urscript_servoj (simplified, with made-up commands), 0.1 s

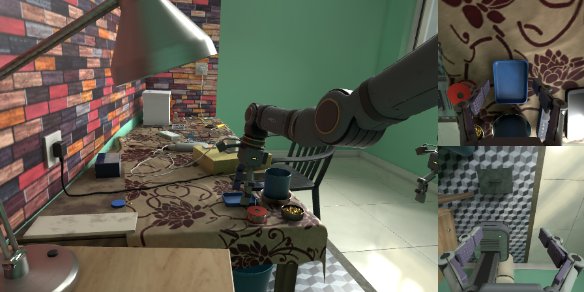R joints 22 0 81 0 -103 0, 532 -216 25, 0 0 -100, 0 -100 0, 106. L joints 48 10 37 -3 -85 -97, 626 354 25, -1 17 -99, 100 0 -1, 86. Torso joints 676. Camera -125 574 381, 94 -19 -27, -18 -98 5
right: servoj([0.3789, -0.0016, 1.4150, -0.0028, -1.7923, 0.0000])
right: rq_move(0)
left: servoj([0.8387, 0.1727, 0.6536, -0.0573, -1.4821, -1.6915])
left: rq_move(49)
set_torso([0.676])

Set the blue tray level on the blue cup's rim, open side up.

left: servoj([0.8498, 0.1703, 0.6144, -0.0603, -1.4518, -1.6893])
